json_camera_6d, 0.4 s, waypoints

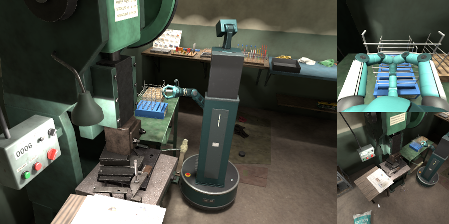R -51 -157 1869, -97 -2 23, 23 3 97, 2, tips 0 -8 136, 8 5 135, -9 5 136. Base. Camera 1754, 3 -88 -47
{"arm": {"position": [-0.051, -0.157, 1.869], "rotation": [0.029, -0.999, 0.025, 0.226, 0.031, 0.974], "gripper": 0.002, "thumb": [0.000, -0.008, 0.136], "index": [0.008, 0.005, 0.135], "middle": [-0.009, 0.005, 0.136]}, "base": [0.000, 0.000, 0.000]}

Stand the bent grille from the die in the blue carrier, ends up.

{"arm": {"position": [-0.061, -0.157, 1.871], "rotation": [0.029, -0.999, 0.022, 0.226, 0.028, 0.974], "gripper": 0.000, "thumb": [0.000, -0.004, 0.133], "index": [0.003, 0.001, 0.131], "middle": [-0.001, 0.001, 0.131]}, "base": [0.000, 0.000, -0.001]}
